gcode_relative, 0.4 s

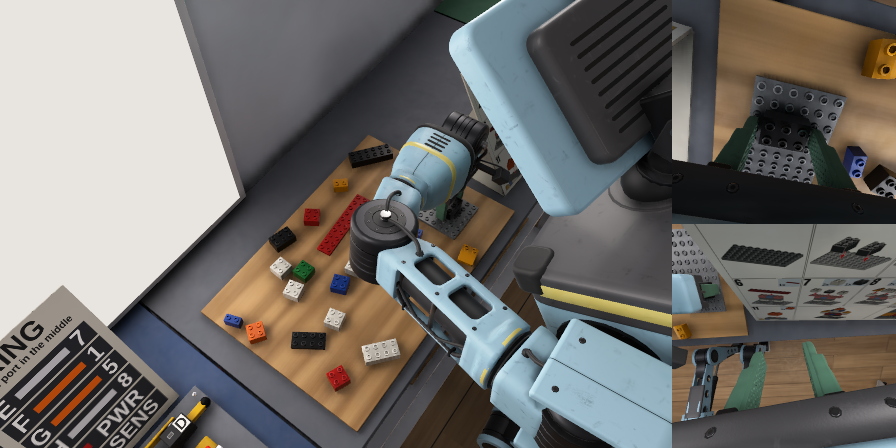R 363 -299 937, 0 0 -100, 16 -99 0, 41. L 431 -126 759, 1 0 -100, 1 100 0, 56. Base. Camera 153 535 1741, 37 -41 -83, -79 -61 -6

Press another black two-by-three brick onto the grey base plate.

T2 G91 G1 X0.1 Y0.4 Z11.3 A0.0 B0.0 C0.0 S56.5
